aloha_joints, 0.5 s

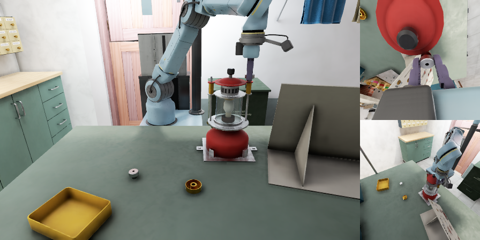R joints -56 30 -31 69 -17 103 100, 492 338 257, 0 1 -100, -97 25 0, 26. Torso joints 391. Base. Camera 1184 180 405, -92 -7 -39, -6 100 -3
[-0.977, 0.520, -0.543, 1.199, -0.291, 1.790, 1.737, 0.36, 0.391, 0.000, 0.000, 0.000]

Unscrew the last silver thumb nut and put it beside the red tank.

[-0.840, 0.498, -0.258, 1.178, -0.423, 1.772, 0.748, 0.23, 0.391, 0.000, 0.000, 0.000]
